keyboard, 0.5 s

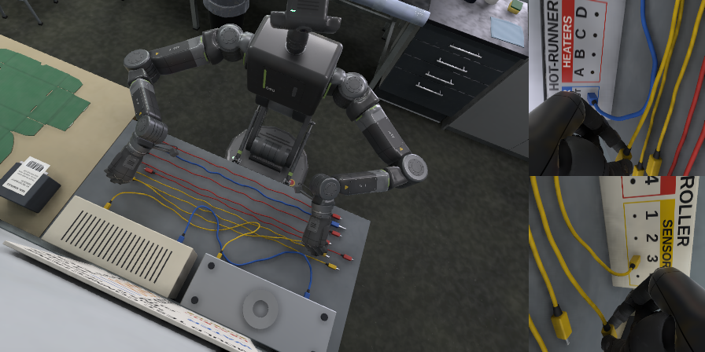R -387 900 388, -68 73 8, -12 0 -99, 0, tips 15 35 124, 16 57 126, 7 44 69, -10 40 60, -21 40 55. L 284 899 159, 49 76 -43, 65 2 76, 0, tips 15 -36 125, 16 -58 126, 6 -44 69, -10 -40 61, -21 -40 55. Base. Camera 951, 11 90 41, 99 -12 0

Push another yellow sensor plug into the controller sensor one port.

R> d39 r35 s28 q25 l1 x1 middle 0 0 -4 ring 0 1 -3 little 0 2 -3 L> a88 r38 w45 i2 e27 j5 thumb 1 -5 -2 index 1 4 -2 middle 0 0 -6 ring 0 -1 -3 little -1 -1 -4
